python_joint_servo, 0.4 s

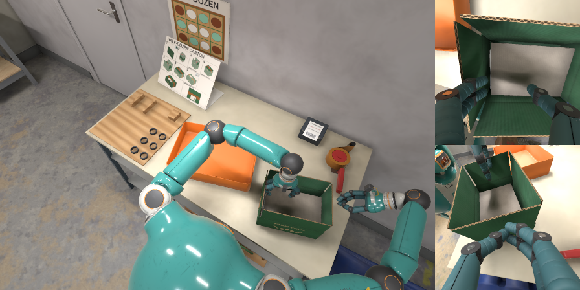R joints 95 71 -57 56 135 -105 7, 549 -292 188, -26 69 -67, 96 23 -14, 0, tips 0 -5 145, 12 4 146, -12 4 146. L joints 125 31 -71 92 -79 93 24, 434 -80 184, 2 -4 -100, 42 -91 4, 66, tips 0 42 146, 12 -41 147, -12 -42 146. Torso joints 402. Base. Camera -35 -134 1117, 44 36 -83, 62 -78 -1
right.servo_j([1.656, 1.239, -0.992, 0.985, 2.348, -1.828, 0.117])
right.gripper.move(0.000)
right.move_thumb(0.000, -0.005, 0.145)
right.move_index(0.012, 0.004, 0.146)
right.move_middle(-0.012, 0.004, 0.146)
left.servo_j([2.174, 0.537, -1.234, 1.597, -1.371, 1.628, 0.413])
left.gripper.move(0.066)
left.move_thumb(0.000, 0.042, 0.146)
left.move_index(0.012, -0.041, 0.147)
left.move_middle(-0.012, -0.042, 0.146)
torso.move(0.402)
base.move(0.000, 0.000, 0.000)

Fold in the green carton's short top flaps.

right.move_thumb(0.000, -0.004, 0.144)
right.move_index(0.012, 0.002, 0.145)
right.move_middle(-0.012, 0.003, 0.146)
left.servo_j([2.236, 0.514, -1.199, 1.512, -1.326, 1.685, 0.380])
left.gripper.move(0.126)
left.move_thumb(0.000, 0.075, 0.146)
left.move_index(0.012, -0.070, 0.148)
left.move_middle(-0.012, -0.071, 0.147)
